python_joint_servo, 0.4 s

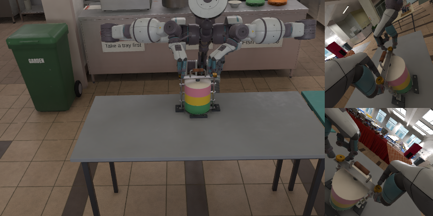R joints 150 61 -91 129 75 -77 60, 652 -175 233, 8 0 -100, 98 18 8, 15, tips 21 34 153, 23 84 154, 9 55 79. L joints 147 48 -91 120 92 -56 26, 650 13 232, 5 -8 -100, -62 78 -10, 16, tips 22 -34 153, 23 -85 154, 9 -55 79. Torso joints 282. Camera 2251 -185 1001, -85 -6 -53, -4 100 -4
right.servo_j([2.615, 1.068, -1.595, 2.251, 1.314, -1.335, 1.053])
right.gripper.move(0.015)
right.move_thumb(0.021, 0.034, 0.153)
right.move_index(0.023, 0.084, 0.154)
right.move_middle(0.009, 0.055, 0.079)
left.servo_j([2.558, 0.840, -1.589, 2.100, 1.613, -0.972, 0.450])
left.gripper.move(0.016)
left.move_thumb(0.022, -0.034, 0.153)
left.move_index(0.023, -0.085, 0.154)
left.move_middle(0.009, -0.055, 0.079)
torso.move(0.282)

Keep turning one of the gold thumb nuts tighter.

right.servo_j([2.539, 1.156, -1.548, 2.138, 1.670, -1.053, 0.290])
right.gripper.move(0.018)
right.move_thumb(0.021, 0.032, 0.153)
right.move_middle(0.009, 0.054, 0.085)
left.servo_j([2.553, 0.740, -1.528, 2.193, 1.272, -1.351, 1.206])
left.move_thumb(0.022, -0.033, 0.153)
left.move_index(0.023, -0.084, 0.155)
left.move_middle(0.009, -0.055, 0.080)
